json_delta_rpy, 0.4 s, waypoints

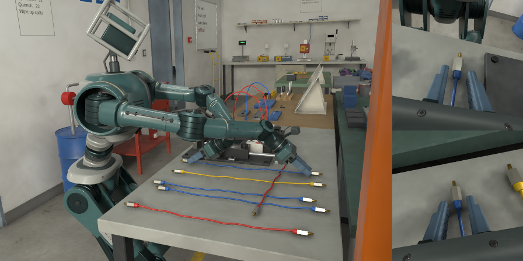R 737 -126 17, 73 -16 -66, -20 -98 0, 28. L 318 -17 17, -81 19 -56, 24 97 -2, 29. Base. Camera 480 -1259 469, -11 96 -26, 99 11 -3

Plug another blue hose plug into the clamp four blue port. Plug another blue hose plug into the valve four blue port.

{"right": {"position": {"x": 0.3, "y": -0.5, "z": -0.3}, "grip": 0.00}, "left": {"position": {"x": 0.0, "y": 0.0, "z": -1.1}, "rotation": {"roll": 0.0, "pitch": -0.1, "yaw": 0.0}, "grip": 0.00}, "base": {"forward": 0.0, "left": 0.2, "turn_left": 0.0}}
